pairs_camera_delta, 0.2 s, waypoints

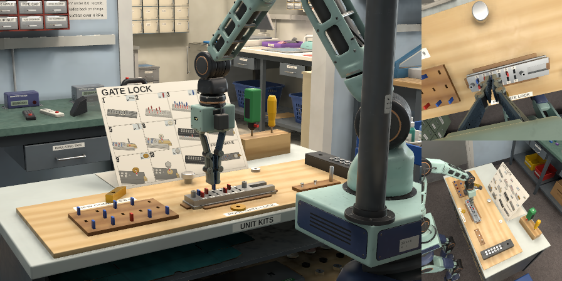R 6 89 1536, 1 97 22, 86 -12 50, 4. Base. Camera 1395, 0 -97 -23

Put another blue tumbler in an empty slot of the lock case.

position x=+0 y=+1 z=+0 rotation rx=+0.1 ry=+0.0 rz=+0.1 grip=-4 | base forward=+0 left=+0 turn_left=+0.0
